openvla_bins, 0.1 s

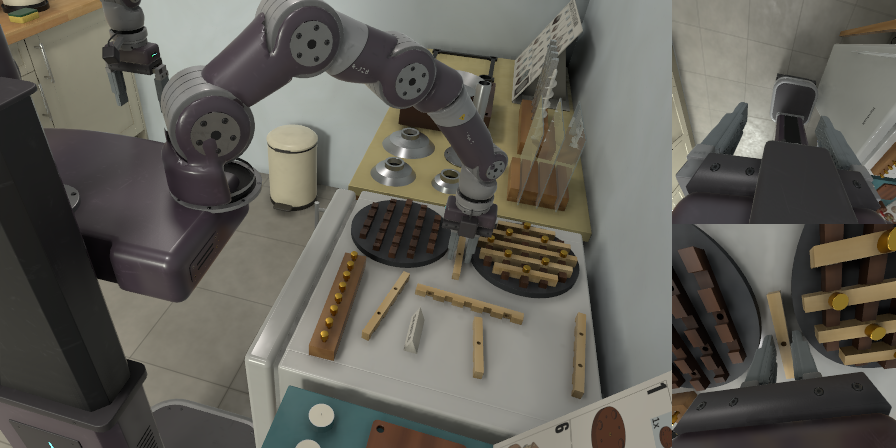R 256 61 1039, -4 78 62, 96 21 -20, 24. L -410 -260 1075, -3 79 62, 96 19 -19, 94. Base. Camera 704, 3 -79 -62

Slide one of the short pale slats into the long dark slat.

128 127 128 128 128 128 0 128 128 128 128 128 128 255 128 128 128
